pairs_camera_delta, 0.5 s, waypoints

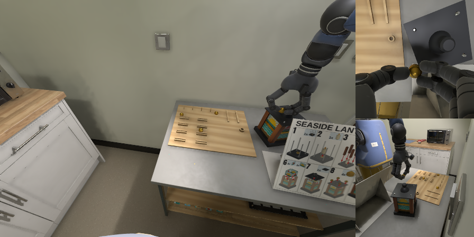R 461 -33 618, 0 73 68, 97 18 -19, 14, tips 0 -20 159, 15 18 161, -15 14 160. Base. Camera 611, -1 -74 -68

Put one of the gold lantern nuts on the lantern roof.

position x=+27 y=+35 z=+8 rotation rx=-0.7 ry=-5.6 rz=-5.7 grip=-14 thumb thumb_x=+0 thumb_y=+3 thumb_z=-1 index index_x=+0 index_y=-5 index_z=-2 middle middle_x=+0 middle_y=-2 middle_z=-1 | base forward=+0 left=+0 turn_left=+0.0
